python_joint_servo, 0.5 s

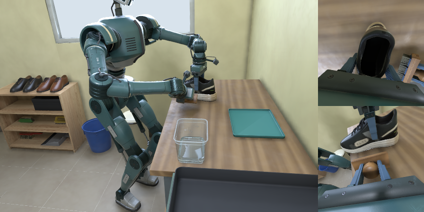R joints 59 47 -78 95 -58 54 -72, 427 -65 64, -14 82 -56, 99 14 -4, 37. L joints 69 28 -76 100 -107 98 68, 441 89 74, -1 1 -100, -1 -100 -1, 70. Torso joints 372. Base. Camera 853 -1054 517, -46 78 -42, 87 48 -7
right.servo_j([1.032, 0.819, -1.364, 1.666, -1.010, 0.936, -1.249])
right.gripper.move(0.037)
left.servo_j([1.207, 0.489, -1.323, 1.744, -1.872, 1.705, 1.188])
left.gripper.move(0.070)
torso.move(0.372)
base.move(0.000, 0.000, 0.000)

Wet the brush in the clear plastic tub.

right.servo_j([1.112, 0.556, -1.372, 1.353, -1.040, 1.007, -1.245])
right.gripper.move(0.000)
left.servo_j([1.199, 0.493, -1.307, 1.729, -1.878, 1.710, 1.314])
left.gripper.move(0.061)
